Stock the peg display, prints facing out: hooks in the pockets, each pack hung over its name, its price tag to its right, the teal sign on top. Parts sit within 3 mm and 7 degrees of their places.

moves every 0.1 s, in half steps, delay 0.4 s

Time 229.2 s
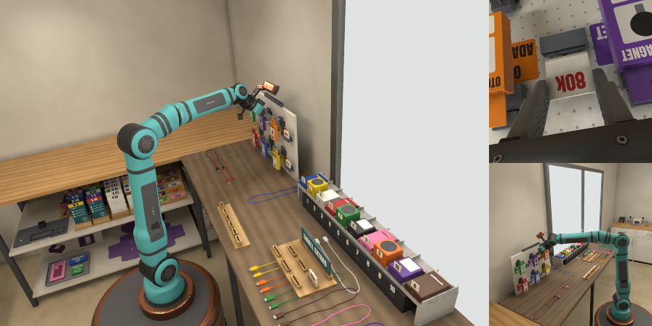C528 R515670670567571524465501594045

R497516498
hold
hold
R498498496499500502500
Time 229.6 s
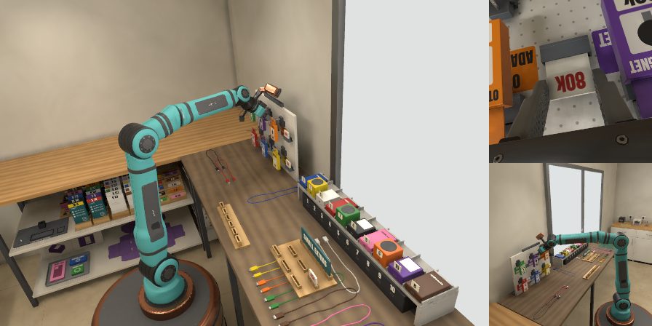C528 R516673670565571525465499594045

hold
hold
hold
R497498498500500500510
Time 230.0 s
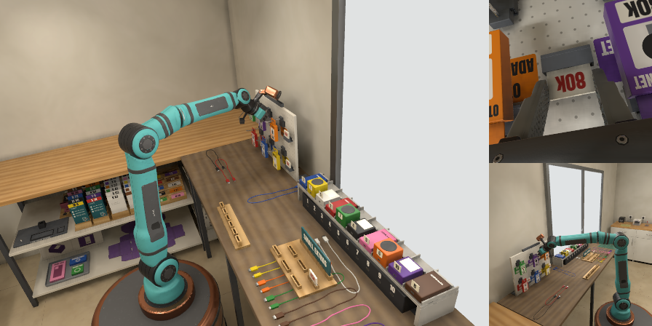C528 R516676670565571525465499594045

R497498498500500500506
hold
hold
hold
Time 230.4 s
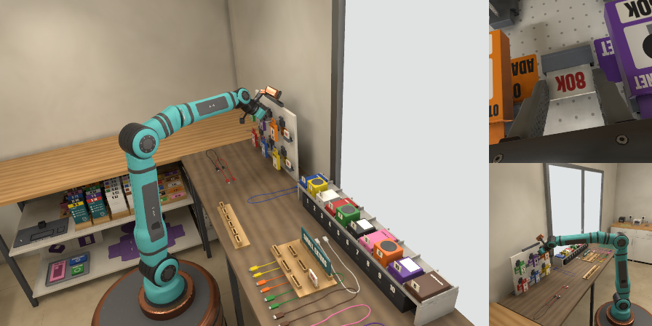C528 R516676670565572525465500594045

R500496497
hold
hold
R492488494
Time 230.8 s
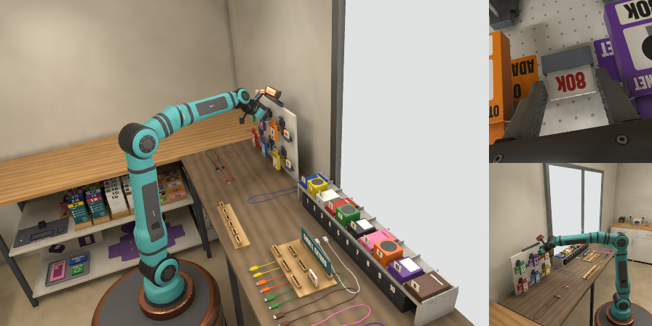C528 R516676670565572525465500594051

R483478489
R467458484
R451442475
R435426460
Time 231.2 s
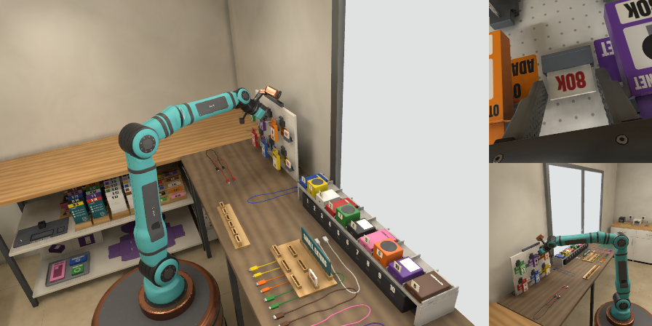C528 R516676670565572525465500594051

R424416441
R418410416
R418414394
R424424373
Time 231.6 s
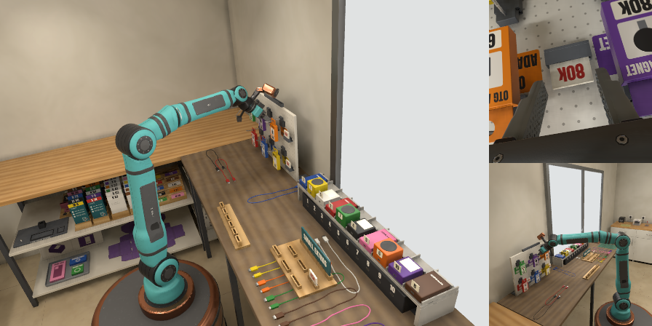C528 R512671668565572525465500594051

R431438358
R440458345
R451476338500502500500
R462494334
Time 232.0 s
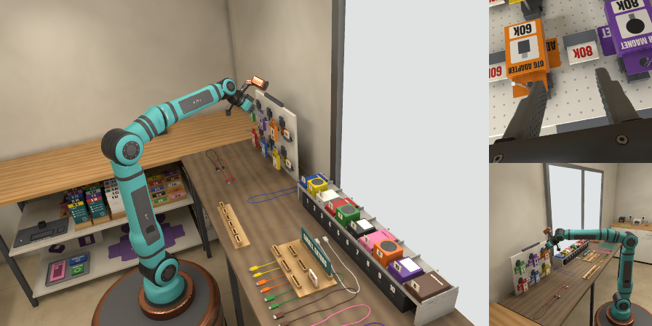C528 R500658657565572525465500594051

R472510334
R482524334498502499500
R491538336
R499548338498504499500
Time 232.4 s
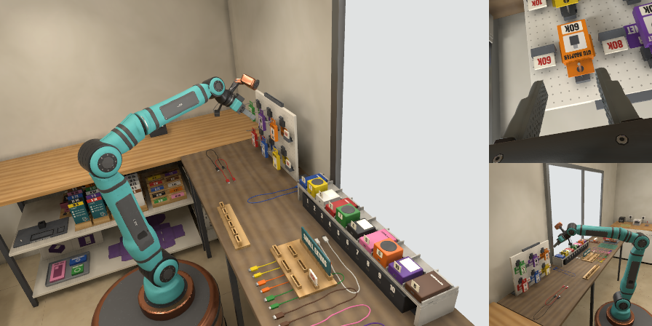C528 R490650634565572525465499594051

R507556341
R513562346
R518566349498502499500
R523568353
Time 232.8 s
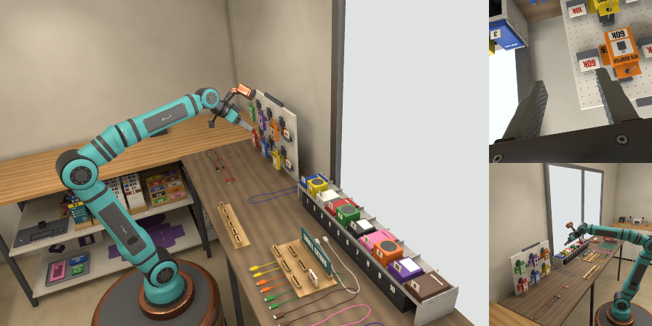C528 R486653607566571525465499594051

R527570354498504499500
R530574354
R534576352
R537576351
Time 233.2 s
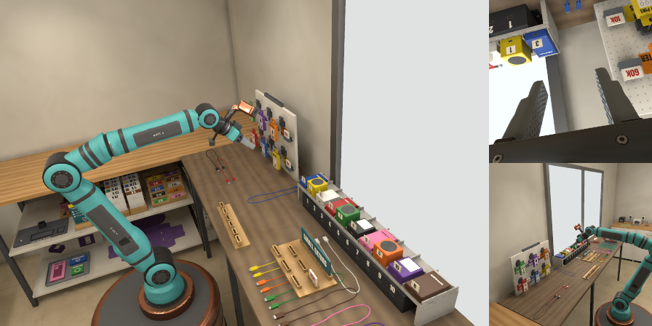C528 R488663583566571524466499594051

R540578351
R542576351
R544574349
R546572349
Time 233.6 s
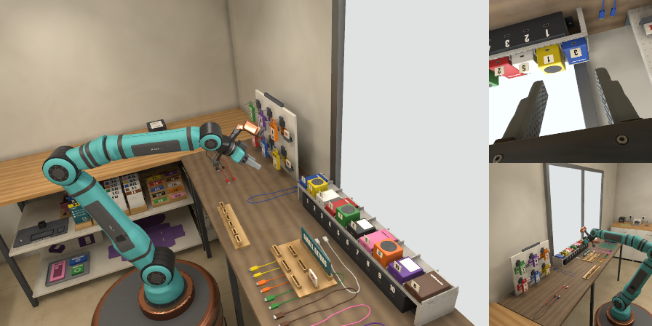C528 R492674560567571524467499594051

R548570347
R549566346
R549560346
R548554343
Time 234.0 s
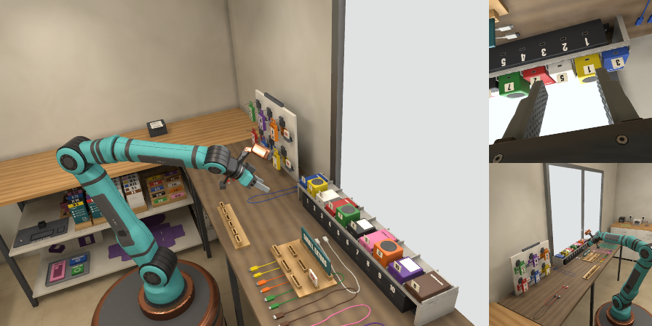C528 R499686536567571524467499594051

R548550343
R550544341
R551540342
R553538344
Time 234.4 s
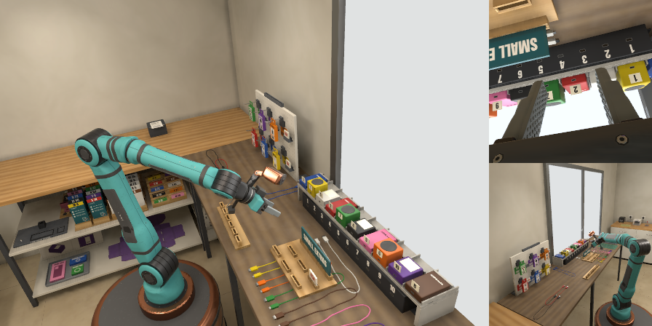C528 R506697512567571523467500595051

R552538348
R550542370
R547548400
R539548439
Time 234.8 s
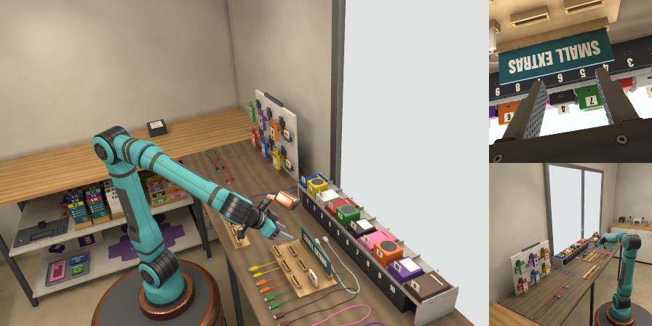C528 R514704487567571523467499594051

R526544470
R515528491
R506514499
hold
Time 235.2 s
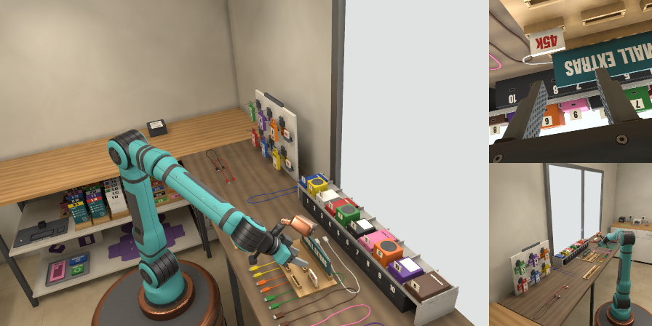C528 R523711465567571524467499594051

hold
hold
hold
hold
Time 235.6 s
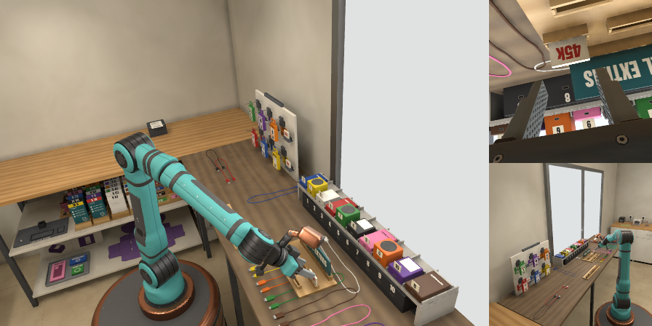C528 R526717462567571523468500595051

hold
R498496503
R496496505
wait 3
R500506503500500500508
R505518504
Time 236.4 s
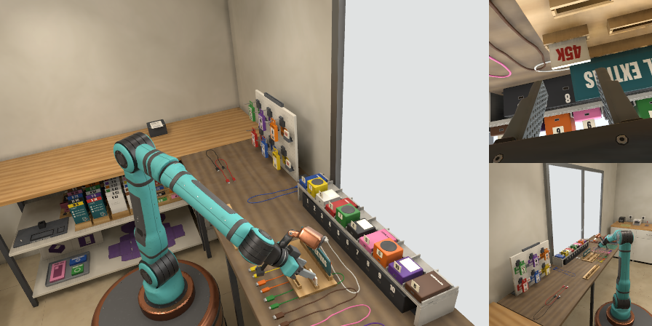C528 R527718462567571523468500595051

R512534507
R517546508
R515546509
R512538507
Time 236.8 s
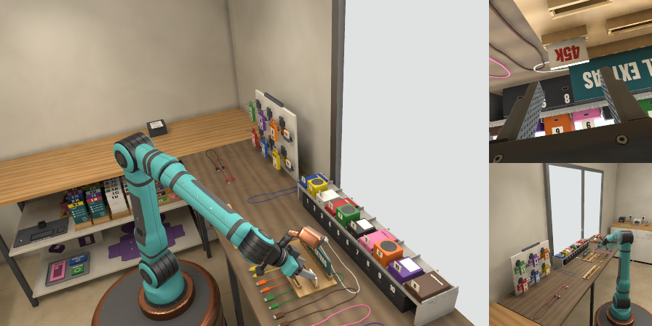C528 R527718462567571523468500595059

R508522506
hold
hold
hold
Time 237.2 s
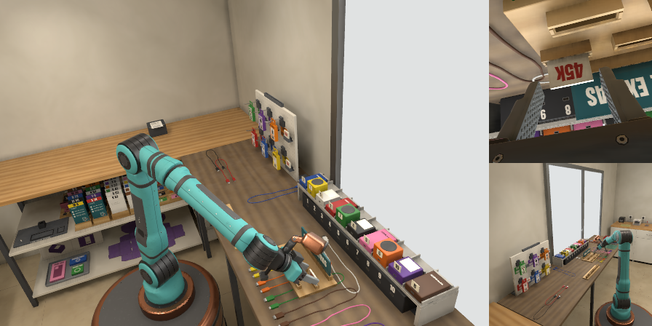C528 R529725463567571523468500595059

hold
R497498500498502499482
hold
hold
R497496500500500500500
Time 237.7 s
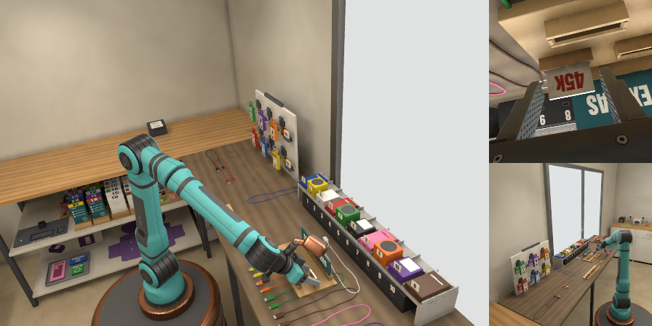C528 R530728464567571523468500595059

hold
R499496502500500500494
hold
hold
